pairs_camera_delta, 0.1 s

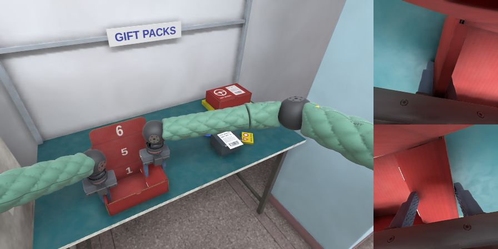R -135 197 904, -8 81 57, 89 -20 41, 62. L -322 294 857, -1 79 61, 89 -28 37, 9. Base. Camera 773, 1 -79 -61

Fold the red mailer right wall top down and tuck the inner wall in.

R: position x=+7 y=+7 z=+10 rotation rx=+2.2 ry=+2.6 rz=-3.4 grip=-10 | L: position x=+0 y=+0 z=+0 rotation rx=+0.0 ry=+0.0 rz=+0.1 grip=-1 | base forward=+0 left=+0 turn_left=+0.0
